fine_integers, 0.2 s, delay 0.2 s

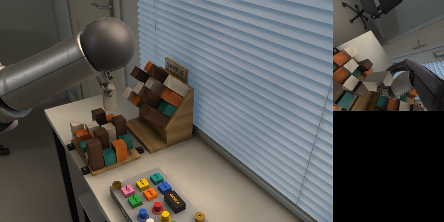R 402 32 928, 23 -5 -97, 21 98 0, 31, tips 13 16 104, 20 60 105, 5 60 105, -9 36 47. Base. Camera 49 -814 1390, 48 71 -51, 83 -56 0
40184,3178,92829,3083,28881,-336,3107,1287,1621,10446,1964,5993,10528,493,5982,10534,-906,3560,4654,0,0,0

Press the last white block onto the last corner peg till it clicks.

41258,-5843,89232,766,29090,-33,1605,1359,3190,10068,1885,5173,10352,472,5180,10305,-909,3563,4646,-3,17,0
